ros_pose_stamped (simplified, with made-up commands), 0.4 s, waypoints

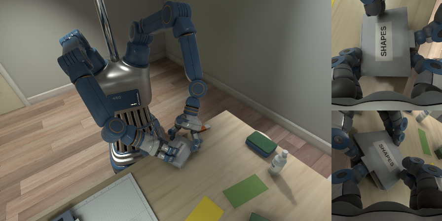R 666 136 44, 20 80 -56, 91 6 41, 55, tips 0 -41 117, 15 36 118, -13 36 118. L 641 201 27, 49 -44 -75, -74 -67 -9, 75, tips 0 47 115, 14 -51 117, -16 -51 117. Camera 1069 47 608, -73 16 -67, 27 96 -6
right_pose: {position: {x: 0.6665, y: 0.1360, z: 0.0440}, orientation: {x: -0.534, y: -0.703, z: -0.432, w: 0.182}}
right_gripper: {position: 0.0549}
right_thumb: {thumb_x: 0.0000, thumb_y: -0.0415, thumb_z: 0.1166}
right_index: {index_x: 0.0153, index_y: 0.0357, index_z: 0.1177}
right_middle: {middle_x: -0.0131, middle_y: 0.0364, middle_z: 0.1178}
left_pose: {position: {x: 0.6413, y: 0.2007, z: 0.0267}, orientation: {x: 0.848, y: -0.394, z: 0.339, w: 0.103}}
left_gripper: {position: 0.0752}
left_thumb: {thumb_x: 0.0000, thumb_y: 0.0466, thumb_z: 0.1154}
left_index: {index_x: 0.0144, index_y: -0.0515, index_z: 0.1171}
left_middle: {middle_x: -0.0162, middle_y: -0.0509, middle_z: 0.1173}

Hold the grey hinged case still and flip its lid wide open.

right_pose: {position: {x: 0.6717, y: 0.1365, z: 0.0570}, orientation: {x: -0.574, y: -0.670, z: -0.423, w: 0.207}}
right_gripper: {position: 0.0363}
right_thumb: {thumb_x: 0.0000, thumb_y: -0.0356, thumb_z: 0.1155}
right_index: {index_x: 0.0153, index_y: 0.0317, index_z: 0.1168}
right_middle: {middle_x: -0.0150, middle_y: 0.0324, middle_z: 0.1168}
left_pose: {position: {x: 0.6406, y: 0.1986, z: 0.0232}, orientation: {x: 0.846, y: -0.400, z: 0.338, w: 0.099}}
left_gripper: {position: 0.0603}
left_thumb: {thumb_x: 0.0000, thumb_y: 0.0258, thumb_z: 0.1110}
left_index: {index_x: 0.0145, index_y: -0.0287, index_z: 0.1142}
left_middle: {middle_x: -0.0135, middle_y: -0.0300, middle_z: 0.1154}
